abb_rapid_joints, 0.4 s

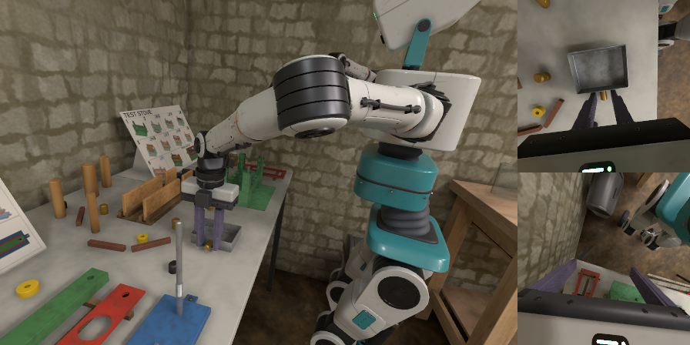R joints 125 67 -100 129 -65 99 -140, 320 -265 273, 0 0 -100, -38 92 0, 128. L joints 101 65 -125 100 -90 65 -45, 431 383 28, 0 0 -100, -98 -21 0, 34. Torso joints 375. Base. Camera 112 835 430, 38 -86 -34, -89 -44 10
T_ROB_R: MoveAbsJ [125.0,66.7,-99.8,128.5,-65.3,99.0,-140.0], vmax, fine, tool0;
T_ROB_R: g_MoveTo 128.0;
T_ROB_L: MoveAbsJ [100.9,65.2,-125.0,100.1,-89.5,64.6,-44.8], vmax, fine, tool0;
T_ROB_L: g_MoveTo 34.0;
Set_torso [374.7];
Set_base [0.0,0.0,0.0];

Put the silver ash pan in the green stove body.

T_ROB_R: MoveAbsJ [124.8,66.7,-99.9,128.6,-65.5,98.8,-140.0], vmax, fine, tool0;
T_ROB_L: MoveAbsJ [96.0,65.4,-121.1,99.2,-91.5,64.3,-44.7], vmax, fine, tool0;
T_ROB_L: g_MoveTo 0.0;
Set_torso [376.4];
